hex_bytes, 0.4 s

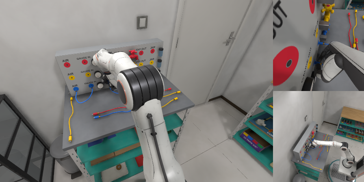R -204 539 755, -56 76 32, 83 51 24, 0, tips 24 52 154, 26 78 156, 9 64 89, -14 61 80, -31 60 72. Base. Head -23 38. Camera 586, 0 62 78, 100 0 0

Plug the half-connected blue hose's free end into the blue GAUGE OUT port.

8298098168357F9771FFF7E9809804800800800800800800800800800800800800800800800800800
